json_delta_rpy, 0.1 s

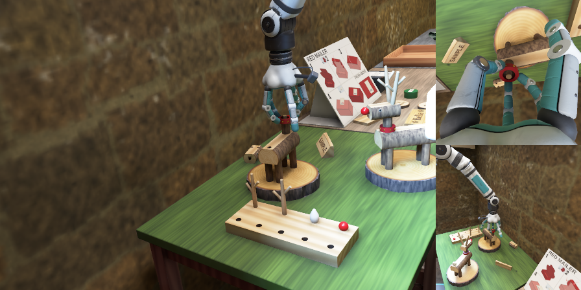R 581 -97 184, 1 -1 -100, 90 44 0, 33, tips 0 -23 147, 89 -29 144, 15 21 146, -14 20 147, -98 -32 141. Base. Camera 33 832 544, 61 -70 -36, -78 -61 -13

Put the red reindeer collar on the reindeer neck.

{"arm": {"position": {"x": 0.0, "y": -0.1, "z": -6.2}, "grip": 0.11}}
